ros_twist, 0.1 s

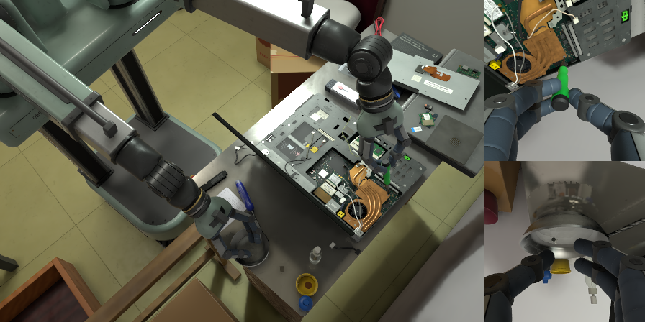R 681 -124 36, 70 10 -71, -15 99 -1, 20, tips 0 -19 146, 12 18 147, -12 18 147. L 830 176 134, 44 -13 -89, 56 81 16, 6, tips 0 11 145, 12 -11 146, -12 -13 146. Camera 864 -259 828, -36 32 -87, 78 62 -10

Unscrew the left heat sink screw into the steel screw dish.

right_twist: {linear: {x: 0.000, y: 0.000, z: 0.000}, angular: {x: 0.00, y: 0.00, z: 0.00}}
right_gripper: {position: 0.020}
right_thumb: {thumb_x: 0.000, thumb_y: 0.000, thumb_z: 0.000}
right_index: {index_x: 0.000, index_y: 0.000, index_z: 0.000}
right_middle: {middle_x: 0.000, middle_y: 0.000, middle_z: 0.000}
left_twist: {linear: {x: 0.018, y: 0.003, z: -0.011}, angular: {x: -0.14, y: 0.15, z: 0.42}}
left_gripper: {position: 0.000}
left_thumb: {thumb_x: 0.000, thumb_y: 0.000, thumb_z: 0.000}
left_index: {index_x: 0.000, index_y: 0.000, index_z: 0.000}
left_middle: {middle_x: 0.000, middle_y: 0.000, middle_z: 0.000}
